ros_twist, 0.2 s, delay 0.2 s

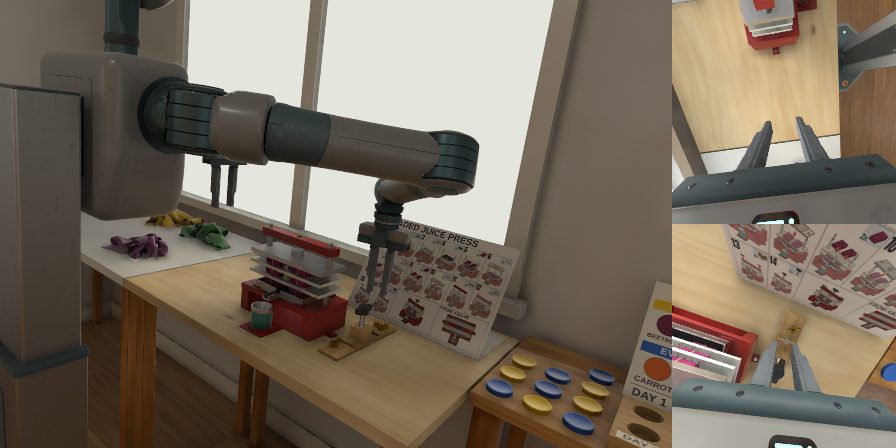R 563 -338 123, -1 0 -100, 20 -98 0, 26. L 465 181 251, 0 0 -100, -100 1 0, 44. Base. Camera -417 -927 542, 78 59 -22, 62 -77 11

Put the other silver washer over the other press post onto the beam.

right_twist: {linear: {x: -0.002, y: -0.003, z: -0.088}, angular: {x: -0.01, y: -0.01, z: -0.08}}
right_gripper: {position: 0.026}
left_twist: {linear: {x: 0.000, y: 0.000, z: 0.000}, angular: {x: 0.00, y: 0.00, z: 0.00}}
left_gripper: {position: 0.044}
cmd_vel: {linear: {x: 0.000, y: 0.000}, angular: {z: 0.00}}
